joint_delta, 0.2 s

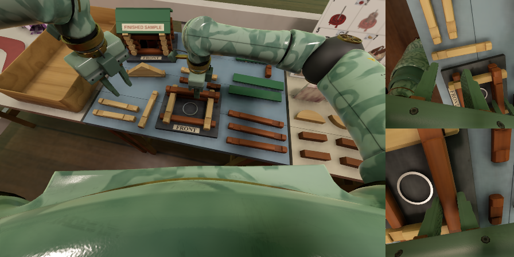R joints 83 16 -86 93 112 -110 33, 463 -28 899, -1 -1 -100, 98 -19 -1, 23. L joints 105 51 -92 124 131 -110 -21, 400 199 1013, 0 0 -100, 76 -64 1, 36. Torso joints 312. Base. Camera 134 -1 1323, 39 -1 -92, -3 -100 0

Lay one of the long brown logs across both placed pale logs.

R496499500497494503497477 B500500500
